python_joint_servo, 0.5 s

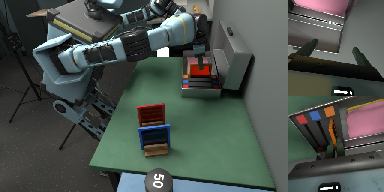R joints 133 10 -99 65 -84 83 -127, 641 -49 107, 18 1 -98, -1 100 0, 8. L joints 120 49 -67 118 55 -91 62, 589 227 222, 76 2 -65, -1 100 2, 110. Torso joints 364. Base. Camera 570 -889 542, -21 78 -58, 98 20 -9
right.servo_j([2.324, 0.173, -1.723, 1.126, -1.464, 1.455, -2.211])
right.gripper.move(0.008)
left.servo_j([2.091, 0.855, -1.165, 2.066, 0.954, -1.583, 1.091])
left.gripper.move(0.110)
torso.move(0.364)
base.move(0.000, 0.000, 0.000)

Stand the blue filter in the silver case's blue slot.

right.servo_j([2.310, 0.175, -1.729, 1.132, -1.473, 1.443, -2.196])
right.gripper.move(0.020)
